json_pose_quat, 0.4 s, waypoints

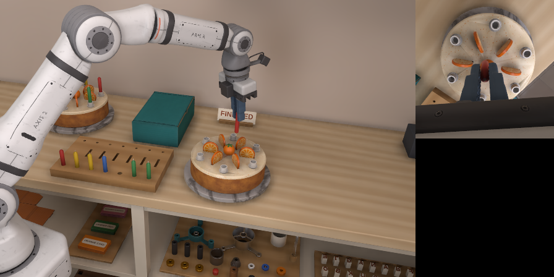R 610 -363 200, 12 -8 -99, -55 -83 0, 11. Base. Camera -398 -674 752, 80 32 -52, 39 -92 4
{"arm": {"position": [0.610, -0.363, 0.200], "rotation": [0.021, 0.955, -0.287, 0.067], "gripper": 0.011}, "base": [0.000, 0.000, 0.000]}

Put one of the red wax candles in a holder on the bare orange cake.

{"arm": {"position": [0.644, -0.417, 0.177], "rotation": [0.022, 0.955, -0.287, 0.070], "gripper": 0.000}}
